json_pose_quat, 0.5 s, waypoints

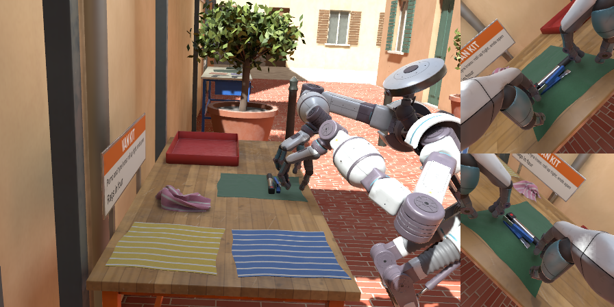R 637 12 900, 3 0 -100, 97 25 3, 31, tips 21 32 153, 30 84 155, 6 84 154. L 635 207 898, 4 0 -100, -97 25 -4, 32, tips 21 -32 153, 30 -84 154, 6 -85 154. Base. Camera 881 1901 1459, 0 -97 -26, -100 -2 4
{"right": {"position": [0.637, 0.012, 0.900], "rotation": [0.013, 0.611, 0.791, 0.011], "gripper": 0.031, "thumb": [0.021, 0.032, 0.153], "index": [0.030, 0.084, 0.155], "middle": [0.006, 0.084, 0.154]}, "left": {"position": [0.635, 0.207, 0.898], "rotation": [0.015, -0.613, 0.790, -0.012], "gripper": 0.032, "thumb": [0.021, -0.032, 0.153], "index": [0.030, -0.084, 0.154], "middle": [0.006, -0.085, 0.154]}, "base": [0.000, 0.000, 0.000]}

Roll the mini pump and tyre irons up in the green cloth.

{"right": {"position": [0.629, 0.011, 0.891], "rotation": [0.013, 0.604, 0.797, 0.010], "gripper": 0.033, "thumb": [0.022, 0.031, 0.154]}, "left": {"position": [0.632, 0.198, 0.893], "rotation": [0.014, -0.612, 0.790, -0.012], "index": [0.030, -0.085, 0.154]}}
